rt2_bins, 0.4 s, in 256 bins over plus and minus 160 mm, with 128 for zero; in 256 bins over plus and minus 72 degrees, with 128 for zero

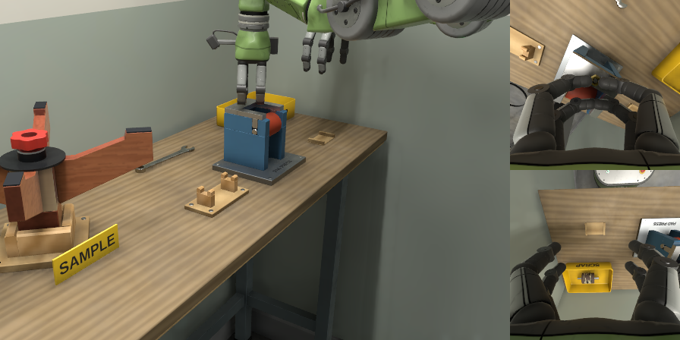R 441 -233 186, 0 0 -100, 1 100 0, 99, tips 19 -58 146, 18 58 147, -18 57 147, -18 -57 147. L 509 -21 128, 0 0 -100, 48 -88 0, 7, tips 17 12 130, 18 -12 131, -18 -5 129, -18 5 128. Base. Camera -32 922 447, 45 -80 -39, -87 -50 3

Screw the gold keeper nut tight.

0 128 128 128 128 128 128 55 128 128 128 128 128 128 128 128 128 128 128 128 127 138 128 128 128 52 255 128 128 128 128 129 127 128 128 128 128 128 128 128 128 128
